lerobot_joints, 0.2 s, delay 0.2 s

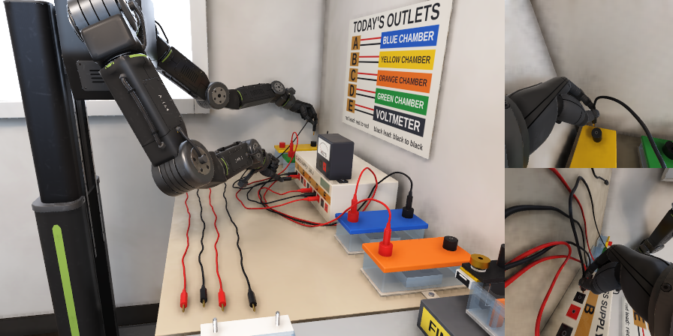R joints 23 15 -63 89 7 -27 -44, 481 94 49, 80 9 -59, -11 99 0, 0, tips 15 32 104, 14 49 105, 6 37 57, -8 35 50, -18 34 46. L joints 43 19 25 49 32 -49 -1, 698 435 161, 41 -43 -80, -84 -53 -14, 0, tips 16 -33 104, 14 -49 105, 5 -38 53, -8 -35 48, -18 -34 44. Torso joints 820. Base. Camera 234 -935 410, 15 94 -30, 99 -15 0
{"right_j1.pos": 22.6, "right_j2.pos": 14.5, "right_j3.pos": -63.4, "right_j4.pos": 89.3, "right_j5.pos": 6.8, "right_j6.pos": -27.4, "right_j7.pos": -43.7, "right_grip.pos": 0, "right_thumb_x.pos": 15.0, "right_thumb_y.pos": 32.3, "right_thumb_z.pos": 104.3, "right_index_x.pos": 14.3, "right_index_y.pos": 48.6, "right_index_z.pos": 105.5, "right_middle_x.pos": 5.8, "right_middle_y.pos": 37.3, "right_middle_z.pos": 56.5, "right_ring_x.pos": -8.0, "right_ring_y.pos": 34.6, "right_ring_z.pos": 50.4, "right_little_x.pos": -17.6, "right_little_y.pos": 33.6, "right_little_z.pos": 45.7, "left_j1.pos": 42.8, "left_j2.pos": 18.7, "left_j3.pos": 24.6, "left_j4.pos": 49.3, "left_j5.pos": 32.0, "left_j6.pos": -49.5, "left_j7.pos": -0.6, "left_grip.pos": 0, "left_thumb_x.pos": 16.3, "left_thumb_y.pos": -32.7, "left_thumb_z.pos": 104.0, "left_index_x.pos": 14.5, "left_index_y.pos": -49.1, "left_index_z.pos": 105.2, "left_middle_x.pos": 5.3, "left_middle_y.pos": -37.8, "left_middle_z.pos": 53.1, "left_ring_x.pos": -8.2, "left_ring_y.pos": -34.8, "left_ring_z.pos": 48.3, "left_little_x.pos": -18.2, "left_little_y.pos": -34.2, "left_little_z.pos": 43.6, "t1.pos": 820.3, "forward.pos": 0.0, "left.pos": 0.0, "turn_left.pos": 0.0}

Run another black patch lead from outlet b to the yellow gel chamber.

{"right_j1.pos": 23.2, "right_j2.pos": 14.1, "right_j3.pos": -63.8, "right_j4.pos": 87.4, "right_j5.pos": 7.4, "right_j6.pos": -26.0, "right_j7.pos": -43.9, "right_grip.pos": 0, "right_thumb_x.pos": 15.1, "right_thumb_y.pos": 39.3, "right_thumb_z.pos": 102.1, "right_index_x.pos": 15.0, "right_index_y.pos": 41.7, "right_index_z.pos": 103.3, "right_middle_x.pos": 5.8, "right_middle_y.pos": 37.4, "right_middle_z.pos": 56.5, "right_ring_x.pos": -8.1, "right_ring_y.pos": 34.7, "right_ring_z.pos": 50.2, "right_little_x.pos": -17.3, "right_little_y.pos": 33.6, "right_little_z.pos": 45.6, "left_j1.pos": 43.1, "left_j2.pos": 18.8, "left_j3.pos": 24.7, "left_j4.pos": 47.4, "left_j5.pos": 32.6, "left_j6.pos": -48.0, "left_j7.pos": -1.7, "left_grip.pos": 1, "left_thumb_x.pos": 16.5, "left_thumb_y.pos": -38.6, "left_thumb_z.pos": 102.0, "left_index_x.pos": 15.1, "left_index_y.pos": -42.6, "left_index_z.pos": 103.2, "left_middle_x.pos": 5.3, "left_middle_y.pos": -37.9, "left_middle_z.pos": 53.1, "left_ring_x.pos": -8.2, "left_ring_y.pos": -34.2, "left_ring_z.pos": 48.7, "left_little_x.pos": -17.8, "left_little_y.pos": -33.7, "left_little_z.pos": 44.1, "t1.pos": 820.3, "forward.pos": 0.0, "left.pos": 0.0, "turn_left.pos": 0.0}
